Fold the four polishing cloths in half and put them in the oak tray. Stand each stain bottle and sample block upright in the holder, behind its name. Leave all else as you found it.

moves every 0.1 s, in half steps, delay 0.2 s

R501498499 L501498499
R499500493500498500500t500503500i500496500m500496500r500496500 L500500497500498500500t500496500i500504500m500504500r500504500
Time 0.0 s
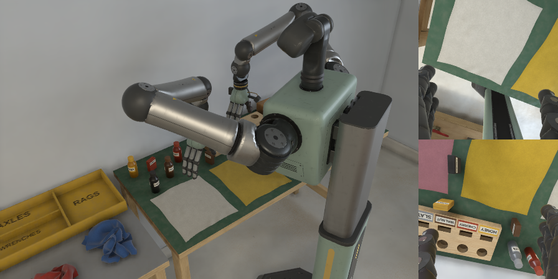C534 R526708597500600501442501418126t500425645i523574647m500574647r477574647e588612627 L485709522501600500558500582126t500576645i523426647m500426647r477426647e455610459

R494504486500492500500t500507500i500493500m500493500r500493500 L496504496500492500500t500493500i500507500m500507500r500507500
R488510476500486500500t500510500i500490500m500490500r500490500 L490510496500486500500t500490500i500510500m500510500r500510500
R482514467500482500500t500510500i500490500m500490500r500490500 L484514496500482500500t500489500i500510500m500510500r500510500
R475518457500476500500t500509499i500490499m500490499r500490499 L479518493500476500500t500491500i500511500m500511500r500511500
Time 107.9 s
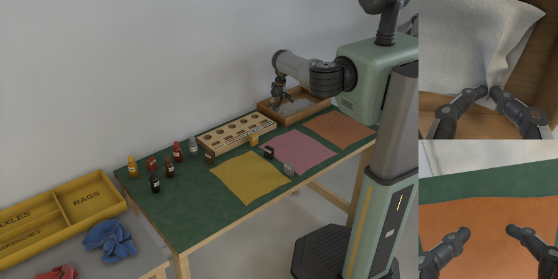C534 R676751671500600500554500416045t500468645i523603629m500530647r477602629e740645682 L582761708493599510418500442000t500510647i523398629m500493649r477398629e574661632

Li500506505r500506505
Li500506505r500506505
Li500507505r500507505
Li500507504r500506504
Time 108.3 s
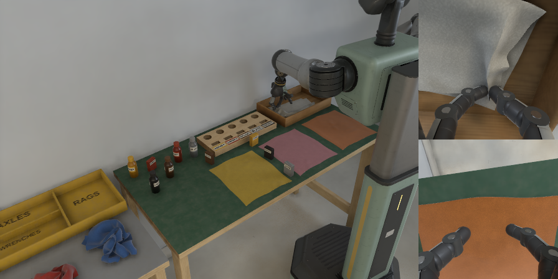C534 R676751671500600500554500416045t500468645i523603629m500530647r477602629e740645682 L582761708493599510418500442000t500510646i523405635m500493648r477405635e574661632

Li500506504
Li500507504r500504502
Li500507504r500504502
Li500504502r500505503
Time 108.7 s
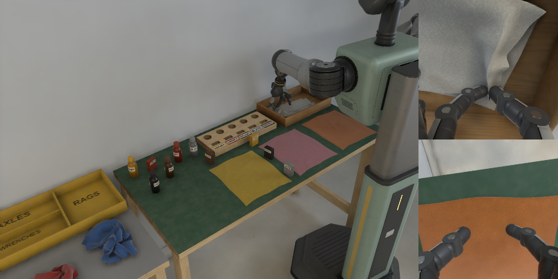C534 R676751671500600500554500416045t500468645i523603629m500530647r477602629e740645682 L582761708493599510418500442000t500510646i523413641m500493648r477412640e574661632

Li500503501r500505503
Li500503501
Li500503501r500502501
Li500503501
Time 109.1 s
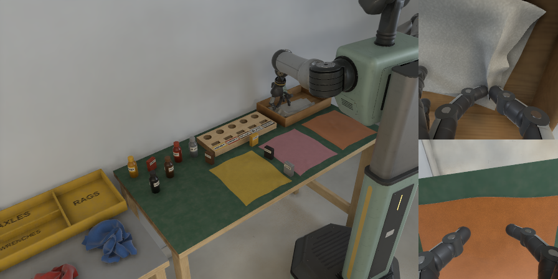C534 R676751671500600500554500416045t500468645i523603629m500530647r477602629e740645682 L582761708493599510418500442000t500510646i523419644m500493648r477417643e574661632

hold
Lr500501500
hold
Lr500501500
Lr500502501
Lr500503501
hold
L499498499
L497496500503498500500
L494494503504498501500
L493494507504500504500
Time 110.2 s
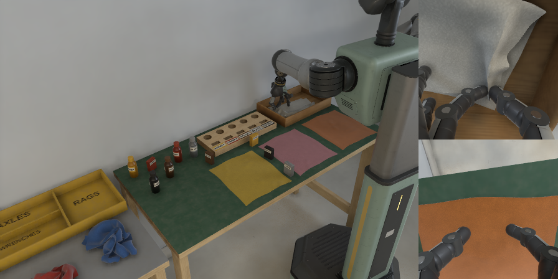C534 R676751671500600500554500416045t500468645i523603629m500530647r477602629e740645682 L581761708493599510418500442000t500510646i523422645m500493648r477423645e574661633

L493496507
L493496507504500501500
L493496510506500503500
L493496510
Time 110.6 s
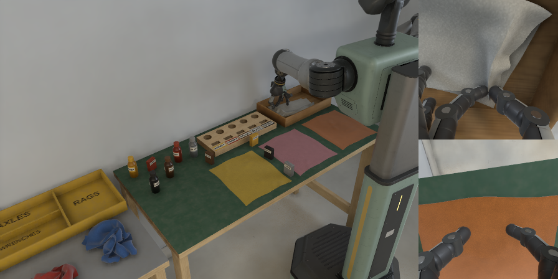C534 R676751671500600500554500416045t500468645i523603629m500530647r477602629e739645682 L580761710491599513419500442000t500510646i523422645m500493648r477423645e575661633

L493498507503500503500
L493498507504500501500
L493498504
L494498500501500501500
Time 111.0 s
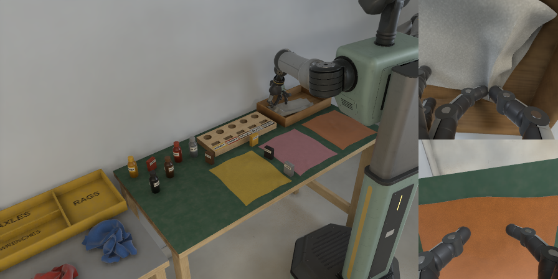C534 R676751671500600500554500416045t500468645i523603629m500530647r477602629e740645682 L579760713489598515419500442000t500510646i523422645m500493648r477423645e577662633

hold
hold
hold
hold
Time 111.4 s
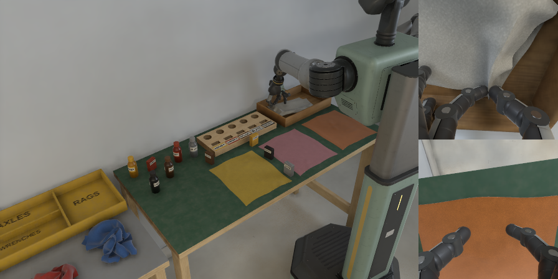C534 R676751671500600500554500416045t500468645i523603629m500530647r477602629e739645682 L578761714488598517419500442000t500510646i523422645m500493648r477423645e578662633

hold
Lt500467478i500499500m500547462r500498499
Lt500481488i500490495m500530479r500490495
Lt500503497i500486492m500501495r500481489
Lt500513499i500480487m500486499r500481489
Lt500515500i500486491m500483500r500484489
Lt500514501i500490493m500484501r500491492
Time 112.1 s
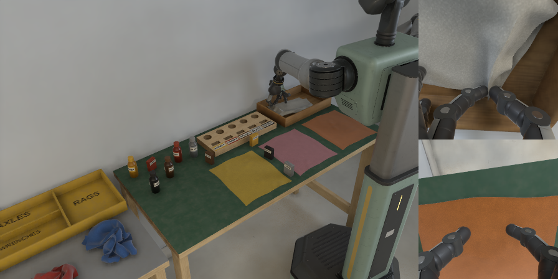C534 R676751671500600500554500416045t500468645i523603629m500530647r477602629e739645682 L578761714488598517419500442000t500510645i523415641m500492647r477414641e578662633

Lt500506500i500494495m500493500
Lt500502500i500497497m500499500
Lr500496496
Li500498498r500496496
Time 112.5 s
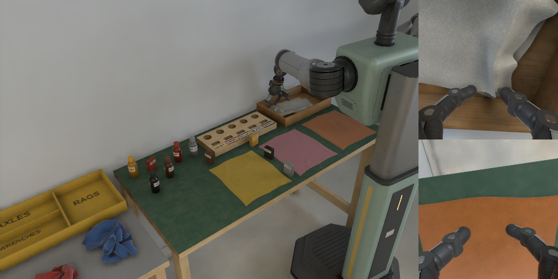C534 R676751671500600500554500416045t500468645i523603629m500530647r477602629e740645682 L578761714488598517419500442029t500524645i523399631m500477646r477400632e578662633

hold
Li500496496
hold
Lr500496496
L500496494
L500494494
L500488494r500496496
L500484494
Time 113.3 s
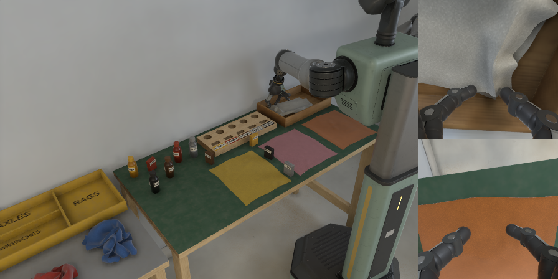C534 R676751671500600500554500416045t500468645i523603629m500530647r477602629e740645682 L578760714488598517419500442029t500524645i523400631m500478647r477402633e577662633

L501478493
L501474493
L503472492500502500500r500496496
L506472489499504499500
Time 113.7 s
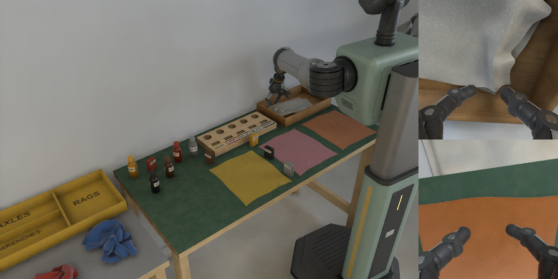C534 R676751671500600500554500416045t500468645i523603629m500530647r477602629e740645682 L578757714488598517419500442029t500524645i523400631m500478647r477402633e575660633

L507472487497506500500
L510474487496508499500
L513478485494510497500r500496496
L511478483494510497500
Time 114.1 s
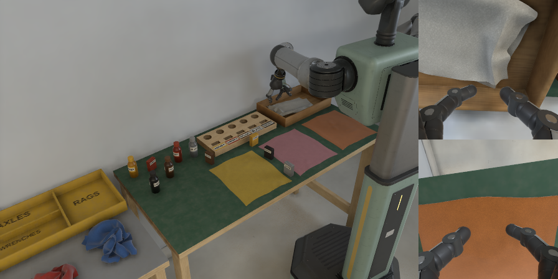C534 R676751671500600500554500416045t500468645i523603629m500530647r477602629e740645682 L580751712489598516417499445029t500524645i523400631m500478647r477402633e572656633

L510478485496510499500
L511478483496512499500
L511480483494510500500r500496496
L510480487496510499500
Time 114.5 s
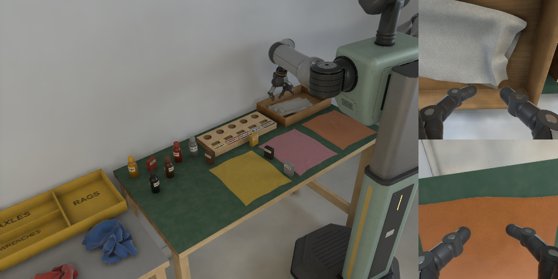C534 R676751671500600500554500416045t500468645i523603629m500530647r477602629e740645682 L582747710491599513412499452029t500524645i523400631m500478647r477402634e570653632

L510482487496508499500
L507486487496506499500
L506488492496506499500
L503492494r500496497
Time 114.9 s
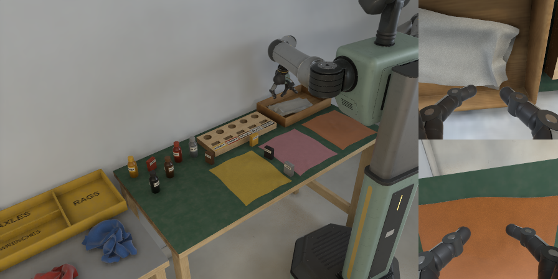C534 R676751671500600500554500416045t500468645i523603629m500530647r477602629e740645682 L585743707493599510409498458029t500524645i523400631m500478647r477403634e569650632

L501494493
hold
Lr500496496
hold
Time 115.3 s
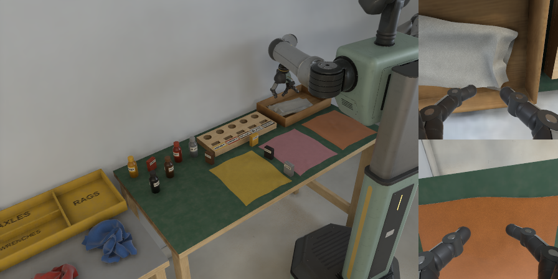C534 R676751671500600500554500416045t500468645i523603629m500530647r477602629e740645682 L586742707494599509408498460029t500524645i523400631m500478647r477401632e570649632

Lr500496497
Rt500502500m500498500 L501498496500502500500t500503500m500497500r500497498
Rt500505499i500499501m500492498r500499501 L504498490499506499500t500505500m500494500r500497497
R500500497t500500501i500499500m500499500r500501500 L509496483499510499500t500505500m500495500
Rt500502500m500496500 L516496476499514499500r500498498e489488497
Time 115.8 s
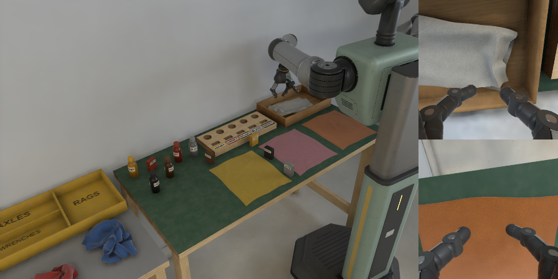C534 R676751671500600500554500416045t500468645i523603629m500530647r477602629e740645682 L586742706494599509408498460030t500525645i523400631m500477647r477398630e570649632

R500500497t500500501i500501499m500502501 L522496471496520499500e494482500
R499502499i500502498 L527494462494526497500e492478497
R500502500e496502501 L533492456494528497500e489482494
R501504499i500504496 L536496454493530499500e492490497
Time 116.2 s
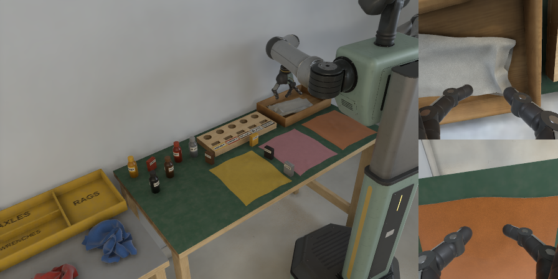C534 R676751670500600500554500416039t500470645i523599632m500526646r477603629e740645682 L589741702495600507404498471039t500529645i523400631m500472647r477399631e567646632

Ri500504496 L536496454492534497500e492490497
R499500499 L537490455493534496500
R500504497 L537496449494532497500
L540498447496534499500
